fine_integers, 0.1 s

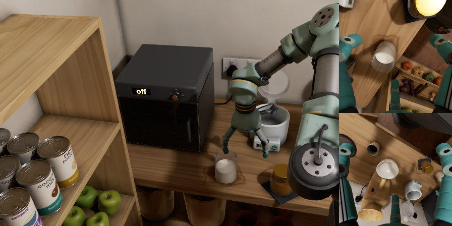R 322 -54 1273, 0 0 -100, 0 100 0, 142, tips 0 -82 147, 71 41 147, -71 41 147. L 404 385 1031, 5 -6 -100, -51 -86 2, 125, tips 0 70 147, 61 -35 147, -61 -36 146. Camera -538 293 1866, 76 28 -59, 28 -96 -9
32219,-5410,127311,12,-31382,9,14210,0,-8181,14669,7068,4080,14675,-7070,4080,14674,40380,38482,103105,29857,-8268,1027,12484,0,7032,14679,6094,-3486,14681,-6105,-3571,14631

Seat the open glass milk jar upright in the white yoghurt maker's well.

32138,-5406,127348,12,-31395,9,14210,0,-8180,14669,7068,4079,14675,-7068,4079,14675,40832,44409,102457,30262,-8401,942,12474,0,6994,14693,6101,-3474,14653,-6180,-3549,14657
